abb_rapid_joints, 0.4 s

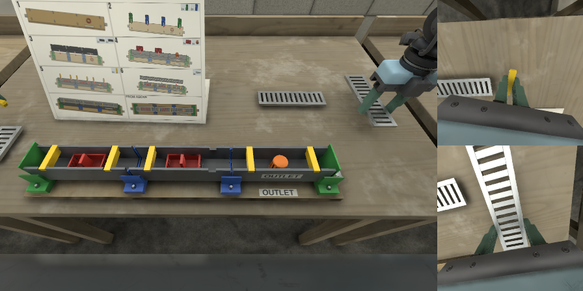R joints 122 58 -90 87 -90 91 -151, 560 -400 57, 0 0 -100, -1 -100 0, 55. L joints 122 55 -89 45 89 -91 64, 590 587 56, 0 0 -100, 96 -28 0, 11. Torso joints 347. Base. Head 0 56. Camera 206 0 415, 56 0 -83, 0 -100 0
T_ROB_R: MoveAbsJ [122.0,58.3,-89.9,86.9,-89.8,90.7,-151.0], vmax, fine, tool0;
T_ROB_R: g_MoveTo 55.2;
T_ROB_L: MoveAbsJ [121.6,54.7,-89.3,45.2,89.4,-90.8,64.5], vmax, fine, tool0;
T_ROB_L: g_MoveTo 11.1;
Set_torso [346.9];
Set_base [0.0,0.0,0.0];
Set_head [0.0,56.1];

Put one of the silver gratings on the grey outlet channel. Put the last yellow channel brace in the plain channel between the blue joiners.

T_ROB_R: MoveAbsJ [122.1,58.4,-89.9,87.0,-89.9,90.6,-151.0], vmax, fine, tool0;
T_ROB_R: g_MoveTo 45.3;
T_ROB_L: MoveAbsJ [122.2,60.4,-87.5,65.3,89.1,-93.1,71.3], vmax, fine, tool0;
T_ROB_L: g_MoveTo 7.2;
Set_base [-0.3,0.0,0.0];
Set_head [-0.1,56.0];
